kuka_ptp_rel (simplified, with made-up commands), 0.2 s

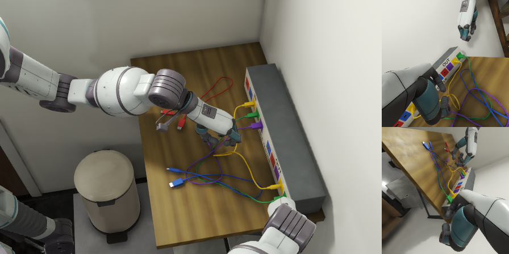R joints 90 53 -90 96 86 -45 -60, 753 -225 93, 44 -18 -88, 1 98 -19, 5, tips 24 40 133, 26 77 135, 9 54 93. L joints 29 23 -24 122 17 -75 11, 636 93 72, 21 -1 -98, -90 40 -20, 4, tips 24 -41 134, 26 -76 135, 9 -54 91. Torso joints 533. Base. Camera 418 -640 1205, 10 58 -81, 98 -18 -1

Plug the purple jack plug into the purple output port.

R: PTP_REL {A1 -0.05, A2 -0.14, A3 0.00, A4 -0.28, A5 0.17, A6 -0.01, A7 -0.21}
L: PTP_REL {A1 -3.24, A2 -3.34, A3 1.50, A4 1.53, A5 -11.90, A6 -4.92, A7 8.82}
L: GRIP(8.6)
L: SET_middle({middle_x 0.0, middle_y -1.0, middle_z 1.4})
